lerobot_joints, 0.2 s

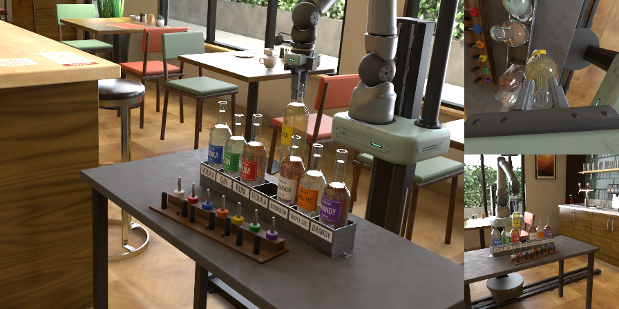R joints 19 1 18 129 0 50 -106, 383 -5 351, 0 0 -100, -96 -28 1, 27. Torso joints 588. Base. Camera 1641 1233 749, -60 -73 -32, -78 62 6
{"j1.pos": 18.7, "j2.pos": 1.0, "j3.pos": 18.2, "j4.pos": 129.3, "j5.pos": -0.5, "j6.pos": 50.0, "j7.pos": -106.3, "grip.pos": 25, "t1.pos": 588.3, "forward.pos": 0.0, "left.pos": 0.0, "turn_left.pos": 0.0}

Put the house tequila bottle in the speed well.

{"j1.pos": 17.2, "j2.pos": 3.8, "j3.pos": 19.5, "j4.pos": 125.5, "j5.pos": -1.4, "j6.pos": 51.0, "j7.pos": -111.8, "grip.pos": 0, "t1.pos": 588.7, "forward.pos": 0.0, "left.pos": -0.1, "turn_left.pos": 0.0}
